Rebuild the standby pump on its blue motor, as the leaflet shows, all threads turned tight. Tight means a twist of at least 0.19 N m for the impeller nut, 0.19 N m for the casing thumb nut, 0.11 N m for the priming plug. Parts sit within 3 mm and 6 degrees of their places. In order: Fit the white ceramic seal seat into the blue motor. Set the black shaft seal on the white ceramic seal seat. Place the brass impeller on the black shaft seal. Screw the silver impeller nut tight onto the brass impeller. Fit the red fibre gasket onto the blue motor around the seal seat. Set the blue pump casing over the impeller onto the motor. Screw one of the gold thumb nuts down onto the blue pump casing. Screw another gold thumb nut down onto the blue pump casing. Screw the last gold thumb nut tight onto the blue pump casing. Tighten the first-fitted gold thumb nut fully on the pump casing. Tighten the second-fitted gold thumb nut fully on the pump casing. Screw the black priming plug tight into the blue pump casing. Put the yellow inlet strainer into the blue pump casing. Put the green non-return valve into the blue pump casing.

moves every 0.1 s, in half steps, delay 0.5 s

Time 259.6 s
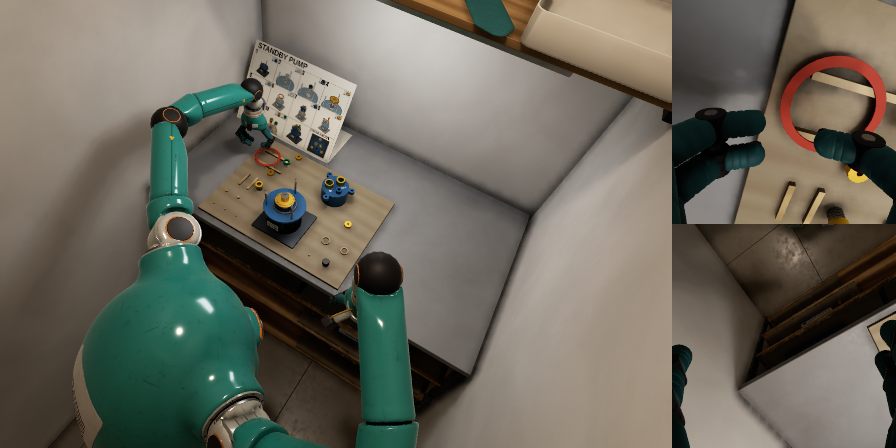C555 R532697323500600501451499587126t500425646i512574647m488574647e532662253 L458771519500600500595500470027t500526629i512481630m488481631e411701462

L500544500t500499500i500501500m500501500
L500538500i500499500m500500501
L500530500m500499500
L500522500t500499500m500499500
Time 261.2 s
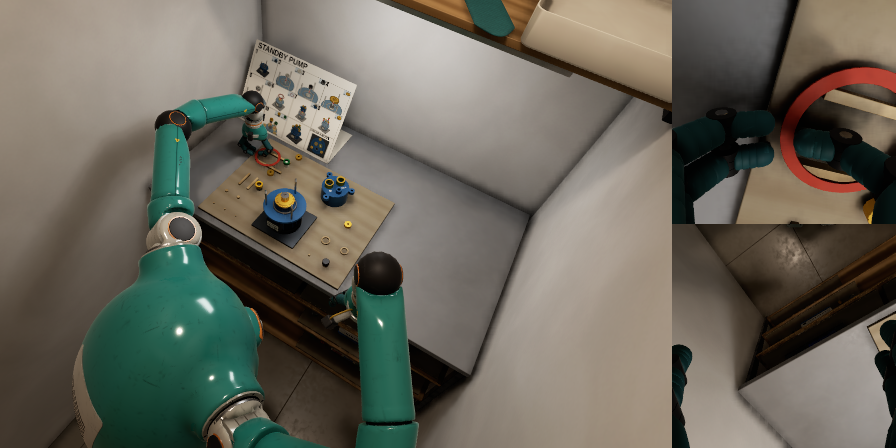C555 R532697323500600501451499587126t500425646i512574647m488574647e532662253 L458783519500600500595500470009t500514629i512488631m488488631e413705463

Lt500499498i500502498m500502498
Lt500498497i500503497m500503497
Li500502498m500502498
L500494500t500496498i500503498m500503498
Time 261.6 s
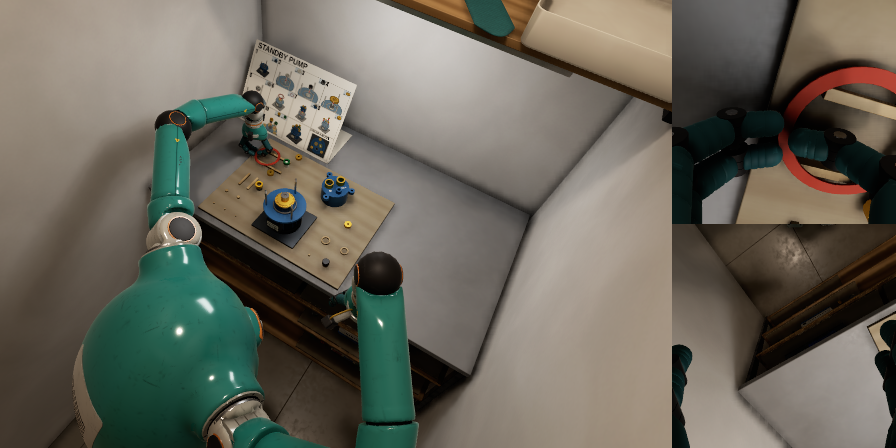C555 R532697323500600501451499587126t500425646i512574647m488574647e532662253 L458783519500600500595500470002t500511630i512492632m488492632e413705463

L500486500t500496499
L500474500
L500466500e497482495
L500472500
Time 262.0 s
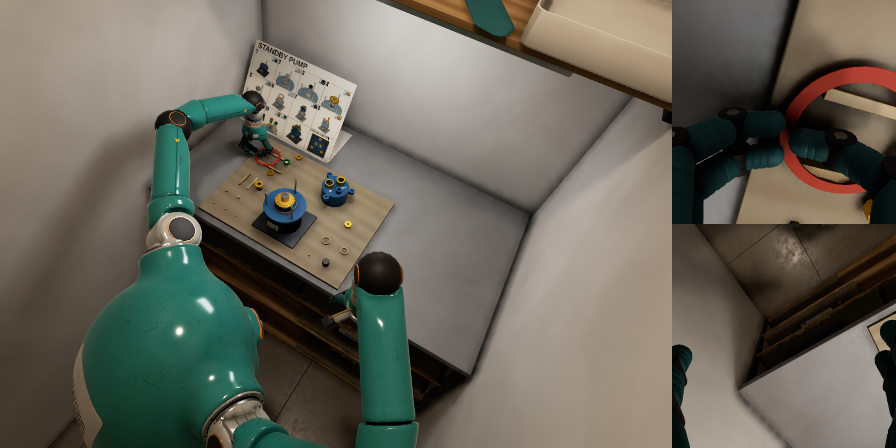C555 R532697323500600501451499587126t500425646i512574647m488574647e532662253 L458783519500600500595500470002t500512629i512493631m488493631e413705463

hold
hold
hold
L497498495499500492500
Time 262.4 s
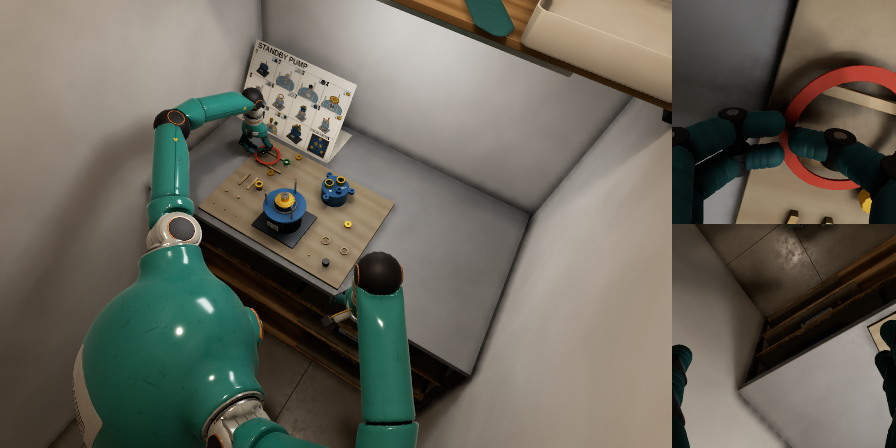C555 R532697323500600501451499587126t500425646i512574647m488574647e532662253 L458778520500600500595500470001t500511630i512492631m488493631e412703462

L493496492497500485500
hold
hold
hold
